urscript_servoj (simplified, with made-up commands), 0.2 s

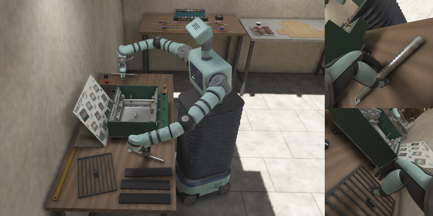R joints 47 83 -42 78 148 -83 -49, 499 -425 131, 0 0 -100, 34 94 0, 27, tips 12 20 105, 17 59 105, 3 60 105. L joints 68 42 -59 41 148 -120 -84, 537 281 13, 0 0 -100, 68 73 0, 26, tips 13 -20 105, 17 -59 106, 3 -59 106. Torso joints 221. Base. Camera 825 1362 1176, -27 -76 -59, -94 33 1
right: servoj([0.8207, 1.4445, -0.7287, 1.3534, 2.5817, -1.4444, -0.8611])
right: rq_move(169)
right: set_thumb([0.012, 0.020, 0.105])
right: set_index([0.017, 0.059, 0.105])
right: set_middle([0.003, 0.060, 0.105])
left: servoj([1.1832, 0.7395, -1.0270, 0.7193, 2.5858, -2.0932, -1.4620])
left: rq_move(172)
left: set_thumb([0.013, -0.020, 0.105])
left: set_index([0.017, -0.059, 0.106])
left: set_middle([0.003, -0.059, 0.106])
set_torso([0.221])
set_base([0.000, 0.000, 0.0000])

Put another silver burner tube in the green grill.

right: set_thumb([0.012, 0.019, 0.105])
right: set_index([0.017, 0.058, 0.105])
left: rq_move(208)
left: set_thumb([0.013, -0.025, 0.105])
left: set_index([0.017, -0.052, 0.106])
left: set_middle([0.003, -0.053, 0.106])
set_base([0.000, 0.000, -0.0002])
